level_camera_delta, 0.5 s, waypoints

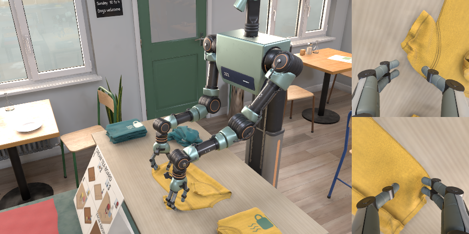R -111 984 1439, -5 99 -12, -98 -2 21, 45, tips 0 -32 145, 12 31 146, -12 30 146. L -26 986 1158, -6 100 2, 69 2 73, 46, tips 0 32 145, 12 -31 147, -12 -31 147. Base. Camera 1035, -2 43 90, 100 4 0

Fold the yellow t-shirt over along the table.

R493503507499500499501t500501500i500500500m500500500 L493500506499500499501t500501500i500500500m500500500 B501497500
